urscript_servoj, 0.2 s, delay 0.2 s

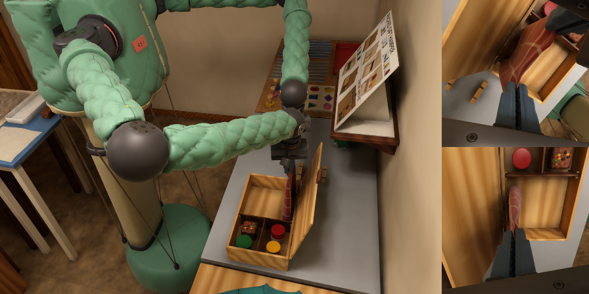R joints 95 49 -117 112 87 -62 -41, 701 -219 283, -1 11 -99, -97 -22 -2, 3. L joints 88 18 -107 101 -95 67 -163, 695 -124 294, 0 -10 -99, -93 -38 4, 3. Torso joints 934. Base. Camera 800 -1072 1129, -27 71 -65, 96 28 -10
servoj([1.6553, 0.8581, -2.0463, 1.9554, 1.5122, -1.0749, -0.7139]) # right
rq_move(248) # right
servoj([1.5410, 0.3078, -1.8665, 1.7630, -1.6656, 1.1688, -2.8520]) # left
rq_move(248) # left
set_torso([0.934])
set_base([0.000, 0.000, 0.0000])

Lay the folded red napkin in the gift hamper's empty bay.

servoj([1.6144, 0.8911, -2.0806, 2.0504, 1.4007, -1.0414, -0.6182]) # right
rq_move(245) # right
servoj([1.5135, 0.3074, -1.9115, 1.8541, -1.7498, 1.1370, -2.7372]) # left
rq_move(245) # left
set_base([0.000, 0.000, 0.0003])
